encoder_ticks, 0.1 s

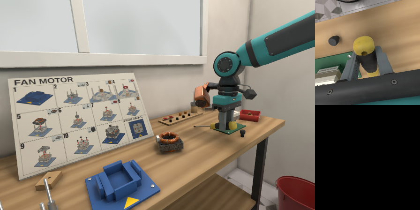R joints -22 -16 127 0 70 12, 437 152 51, 0 0 -100, -18 98 0, 32. Camera 72 581 262, 90 -38 -22, -40 -91 -5
1797,1860,3491,2046,2840,2182,32

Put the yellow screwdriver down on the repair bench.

1795,1861,3528,2048,2804,2185,28
